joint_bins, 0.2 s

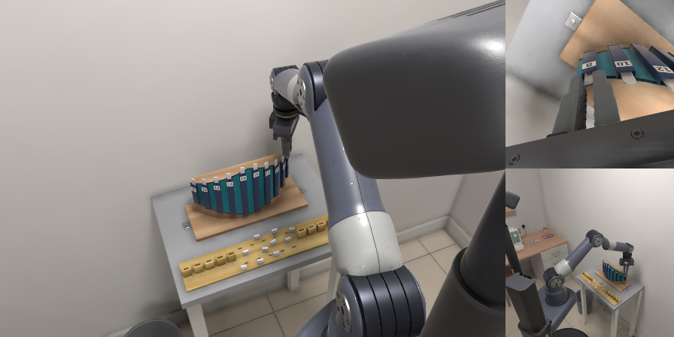R joints 35 62 52 -1 67 -62, 551 -344 163, -2 -1 -100, -46 89 1, 10. Torso joints 583. Base. Camera -66 370 976, 53 -50 -68, -71 -70 -4

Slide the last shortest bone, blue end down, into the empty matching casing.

128 131 128 128 125 128 1 128 128 128 128
